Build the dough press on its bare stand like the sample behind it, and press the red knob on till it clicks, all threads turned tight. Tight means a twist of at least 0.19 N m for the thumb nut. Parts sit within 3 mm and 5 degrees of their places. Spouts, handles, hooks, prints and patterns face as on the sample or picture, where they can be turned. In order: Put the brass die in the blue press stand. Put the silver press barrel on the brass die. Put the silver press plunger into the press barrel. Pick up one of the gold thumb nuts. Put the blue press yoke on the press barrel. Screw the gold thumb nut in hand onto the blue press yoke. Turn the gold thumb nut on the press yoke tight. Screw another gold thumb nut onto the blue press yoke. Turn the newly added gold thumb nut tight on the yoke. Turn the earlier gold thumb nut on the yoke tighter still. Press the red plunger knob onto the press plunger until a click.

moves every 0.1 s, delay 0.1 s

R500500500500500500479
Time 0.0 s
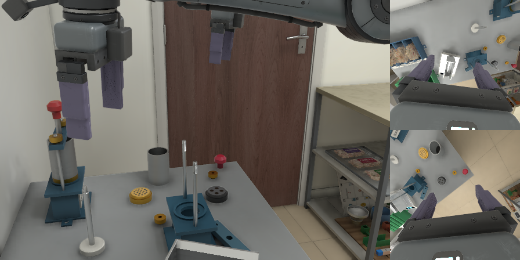C520 R519545495490599496532507595094e549456564 L469543372494599508520493598094e558505370

R499501500
R498502499
R494506496501499501500
R488511492501498503500
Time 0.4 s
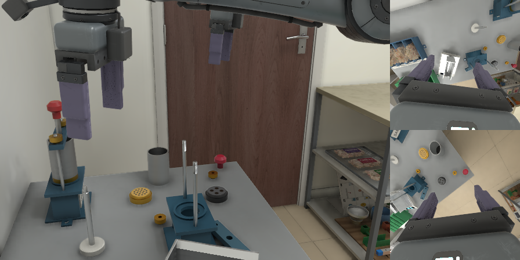C520 R517547494489599496531507595075e548457563 L470543372494599508520493598094e558505370

R481518487501498504500
R474524483502498506500
R470528480503497507500
R467531478503496507500
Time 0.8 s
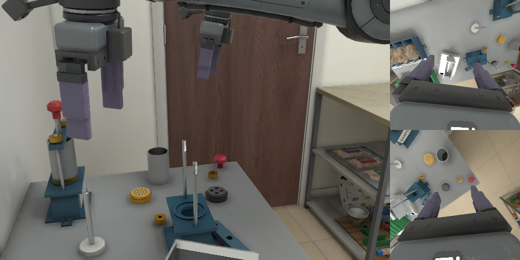C520 R508555488483598498528507596073e541462557 L469543372494599508520493598094e558505370

R466532477503496507500
R465532477503496508500
R465532477502496508500e483518471
R465532477502496508500
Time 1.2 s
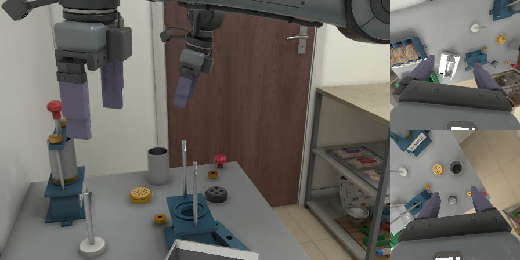C520 R493570478472596501521505598073e532472545 L469543372494599508520493598094e558505370

R464531477503496508500
R466532477503496508500
R467531478502497508500
R469529479502497507500
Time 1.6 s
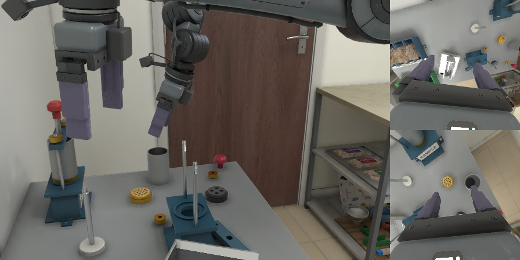C520 R476586467460592504514502599073e525482527 L470543372494599508520493598094e558505370

R473523482502497506500
R479518486502497505500
R486512492
R493506496500499502500
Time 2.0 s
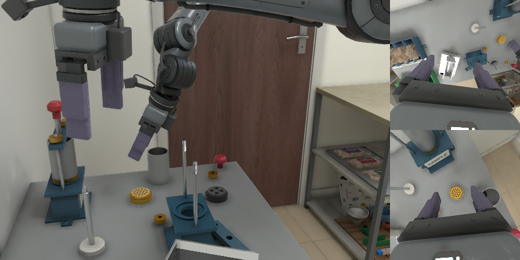C520 R467594461454589505511500599073e523487517 L469543372494599508520493598094e558505370

R497502498
hold
hold
hold
hold
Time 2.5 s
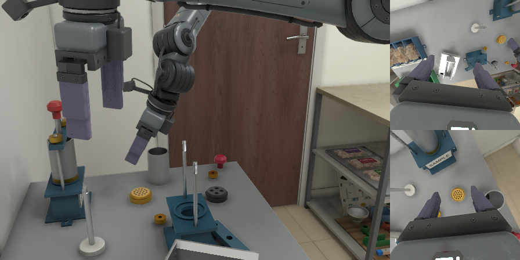C520 R466595460453588505510500600073e522488515 L469543372494599508520493598094e558505370

R500502500 L500503500
R500509500e498507498 L500509500e500509500
R500517500e498516499 L500517500e500518500
R500523500e500522499 L501523500e500522500
R500525500e501523498 L500525500e501521501
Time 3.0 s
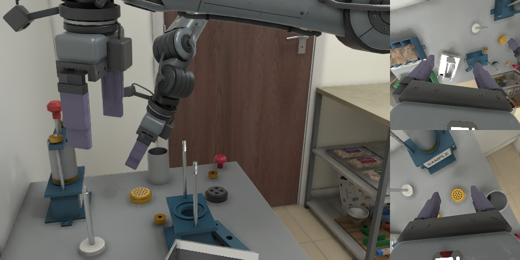C520 R465600460453588505510500599073e522491514 L469548372494599508520493598094e558509371

R500522500e500521499 L500523500e500520501
R500520500e500520500 L500521500e500520500
R500519500e500520500 L500519500e500520500
R501515500e499518502 L500514500e500519499
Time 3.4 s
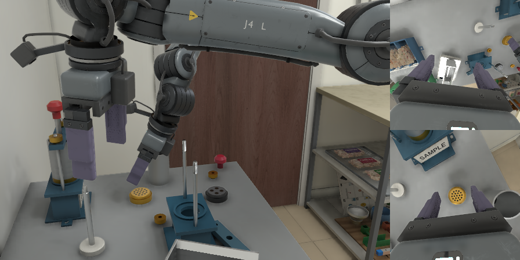C520 R465611460453588505510500599073e522503514 L469559372494599508520493598094e558521371

Re499510503 L500507500e499513498
R499501500
L499499500
hold
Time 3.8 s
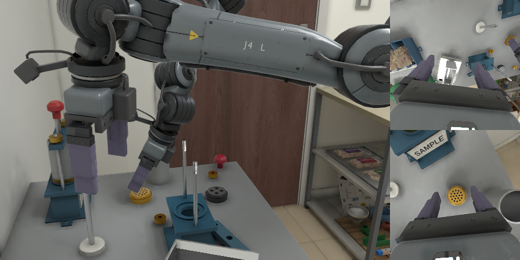C520 R465614460453588505510500599073e522506515 L469562372494599508520493598094e558524370

hold
R500502500
R500504500
R500509500
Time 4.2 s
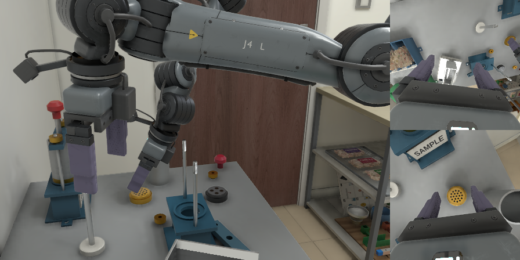C520 R465614460453588505510500599073e522506514 L469562372494599508520493598094e558524370

R500514500
R500516500
R500516500
R501512500
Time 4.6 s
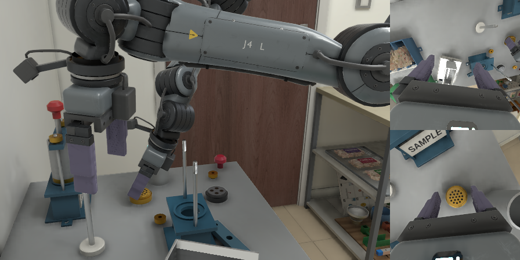C520 R465620460453588505510500599073e523509512 L470562372494599508520493598094e558524370

R501506500
hold
R499500500
hold
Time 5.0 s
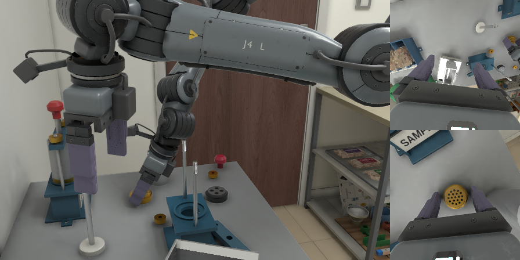C520 R466623460453588505510500600073e524510510 L469562372494599508520493598094e558524370

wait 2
R500500500500500500460
R500500500500500500460
R500500500500500500460
hold
R500500500500500500460
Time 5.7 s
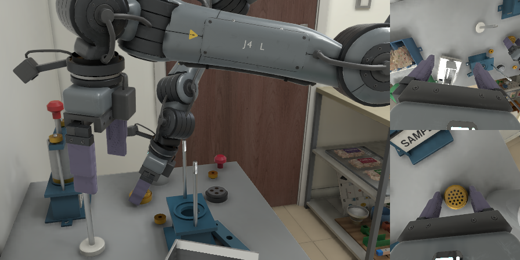C520 R465623460453588505510500600059e524510510 L470562372494599508520493598094e558524370

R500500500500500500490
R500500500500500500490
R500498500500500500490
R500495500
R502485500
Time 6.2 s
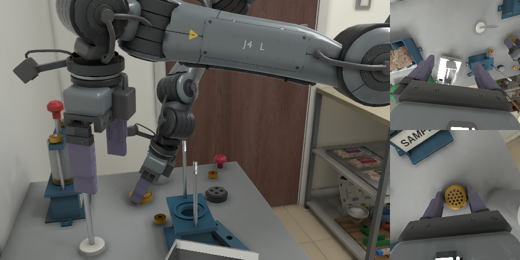C520 R466623460453588505510500600057e523510510 L470562372494599508520493598094e558524370

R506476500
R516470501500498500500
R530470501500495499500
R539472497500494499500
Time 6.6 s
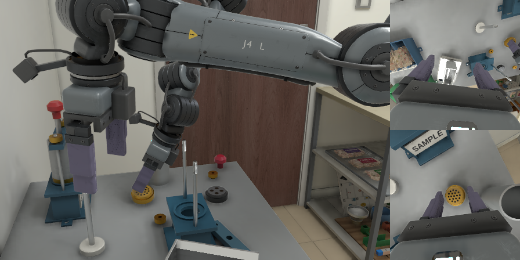C520 R469613460453588504509500600057e523506517 L469562372494599508520493598094e558524370

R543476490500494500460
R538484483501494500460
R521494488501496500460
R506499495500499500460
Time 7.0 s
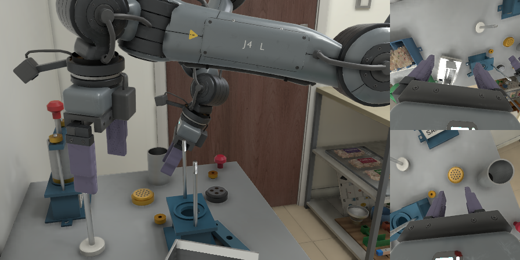C520 R487603456453588500499500600047e525503525 L470562372494599508520493598094e558524370

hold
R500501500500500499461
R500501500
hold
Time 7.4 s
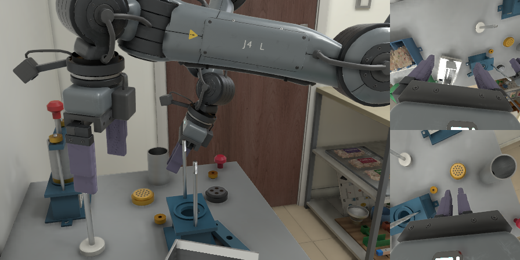C520 R488602455453588499498500600010e525503525 L469562372494599508520493598094e558524370

R500500500500500500540
R498501500500500500540
R495503501500501500540
R487507502500502500540
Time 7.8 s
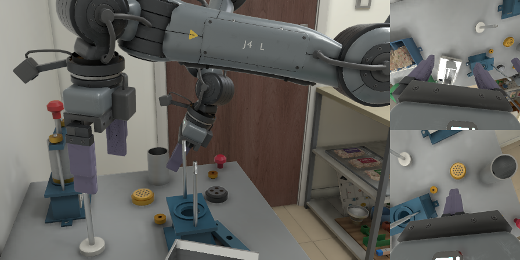C520 R487603455453588499499500600000e524503524 L470562372494599508520493598094e558524370

R479511504500503500540
R470516505500505500540
R466519506500506500537
R469516505500505501500
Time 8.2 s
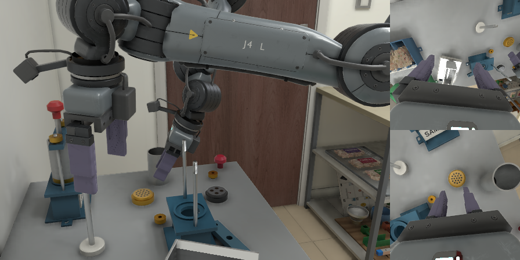C520 R479608457454589502504500600041e524505521 L470562372494599508520493598094e558524370

R475512504500504501500
R485508503
R493504501500501500500
hold
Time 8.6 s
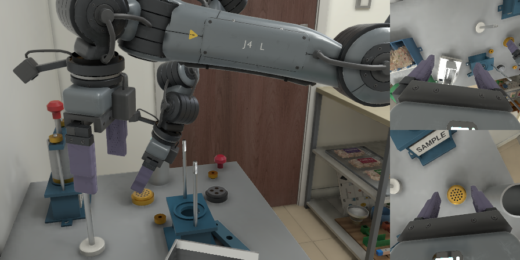C520 R467614458453588505510500600073e523507514 L469562372494599508520493598094e558524370

hold
hold
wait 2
R500502500
R500504500
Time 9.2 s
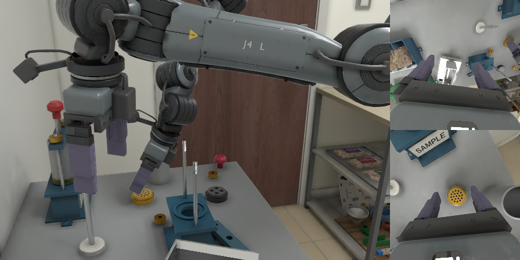C520 R467614459453588505510500599073e523507514 L470562372494599508520493598094e558524370

R500509500
R500514500
R500516500
R500515500
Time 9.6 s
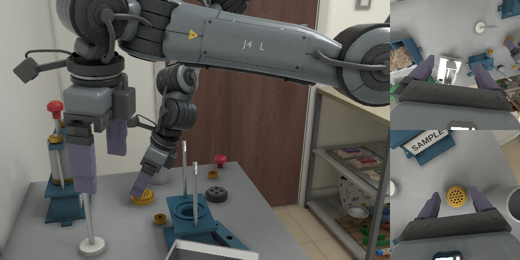C520 R467619459453588505510500599073e524510511 L469562372494599508520493598094e558524370

R500511500
R500506500499500500500
R500502500
hold
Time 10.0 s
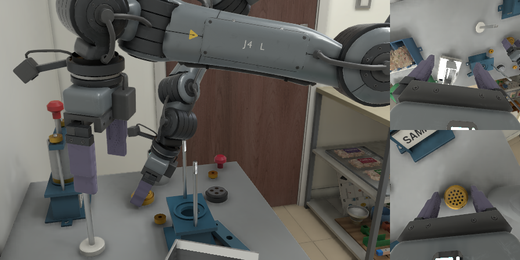C520 R467623459453588505510500599073e524511510 L470562372494599508520493598094e558524370

R500500500
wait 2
R500500500500500500460
R500500500500500500460
R500500500500500500460
hold
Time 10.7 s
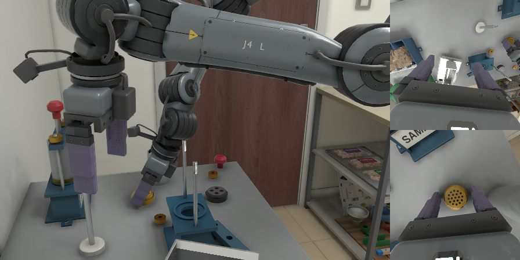C520 R467623459453588504510500599065e524511510 L470562372494599508520493598094e558524370

R500500500500500500460
R500500500500500500490
R500499500500500500490
R500497500500500500490
R501490500
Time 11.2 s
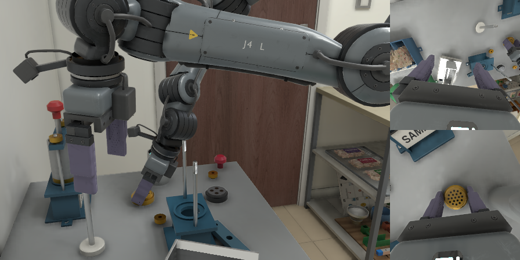C520 R467623459453588504510500599057e524511510 L470562372494599508520493598094e558524370

R502481500
R510474501500499500500
R522468501500496500500
R533468499500494500500
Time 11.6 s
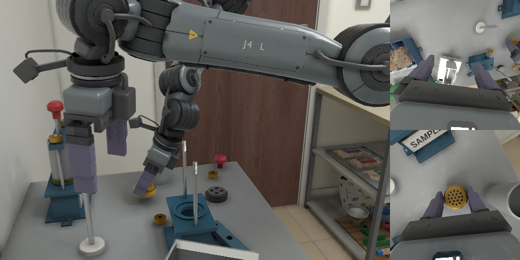C520 R469616459453588504509500600057e524508515 L469562372494599508520493598094e558524370

R540471495500494500500e502488521
R543477485500494500500
R542483474500493500500
R541488467500493500500
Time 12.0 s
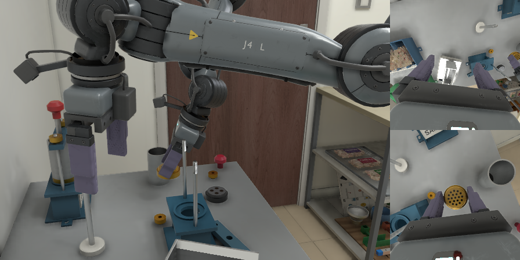C520 R489602455453588499499500600057e525504524 L470562372494599508520493598094e558524370

R539490464500493500500
R536491461500493500500
R531490458500493500500
R522489454500494500500
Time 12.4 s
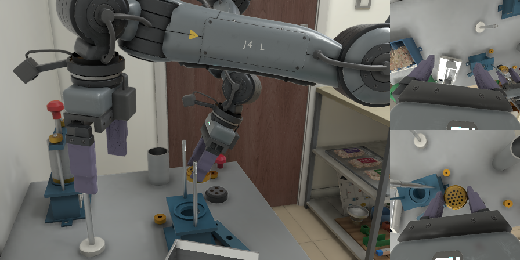C520 R505598438453588494488500599057e525511514 L470562372494599508520493598094e558524370

R509488451500494500500
R494493457500494500500
R477502470
R471510483
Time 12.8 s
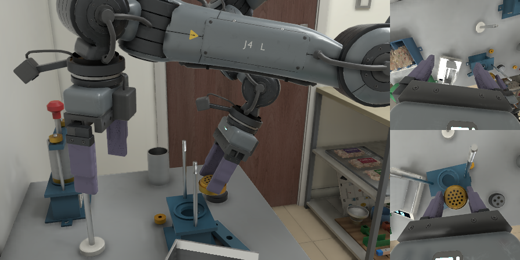C520 R508595420454588490480500598057e524514501 L470562372494600508520493598094e558524370

R477512492
R486510498
R493507500
hold
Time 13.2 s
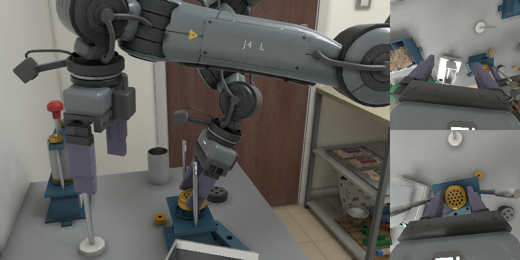C520 R498600415454588490479500598057e522512496 L470562372494599508520493598094e558524370

hold
hold
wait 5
R500500500500499500500
R500502500
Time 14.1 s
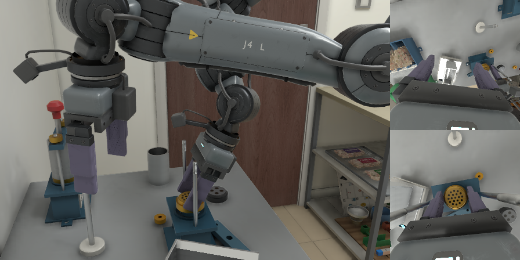C520 R498601415454588490479500598057e522512495 L470562372494599508520493598094e558524370

R499503500
R500504500
R500504500
R500504500
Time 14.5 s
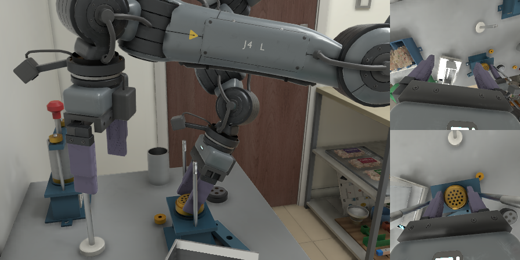C520 R497602415454588490478500598057e522512495 L470562372494599508520493598094e558524370

R500502500
R500501500
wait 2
R500501500500500500510
R500501500500500500505
hold
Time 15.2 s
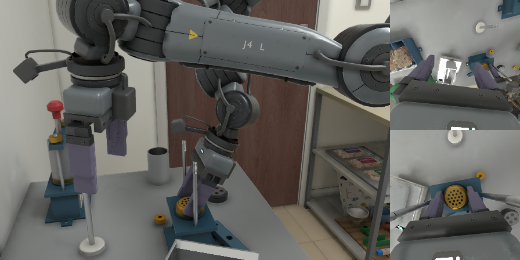C520 R497604415454588490478500598057e522512495 L470562372494599508520493598094e558524370

hold
hold
hold
R500499500
R501497500
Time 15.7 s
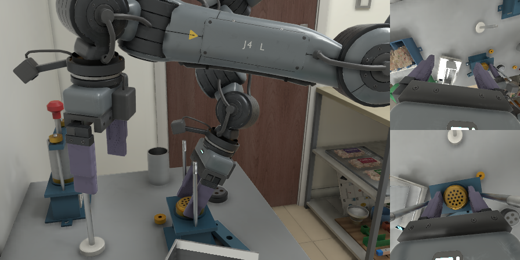C520 R497604415454588490478500598062e522512495 L470562372494599508520493598094e558524370

R504492501
R510485502
R518480507e501500508
R528477512e504504512
